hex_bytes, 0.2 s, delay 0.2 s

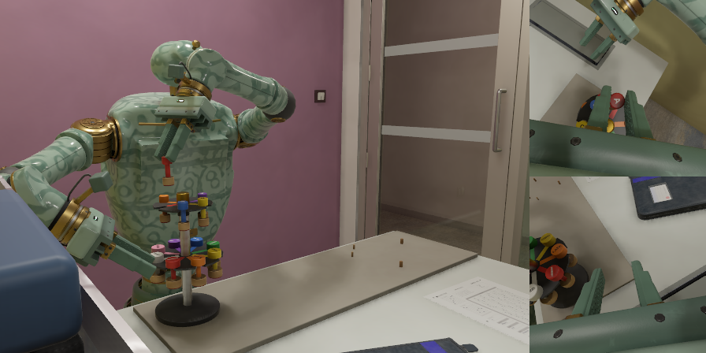R -196 266 685, 77 60 23, 28 0 -96, 36. L -189 107 842, -32 80 -51, -85 0 53, 19. Base. Camera 458, 0 18 98, 100 1 0

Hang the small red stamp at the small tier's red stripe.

800800800800800800AB374883B9887B0806854DBB800800800
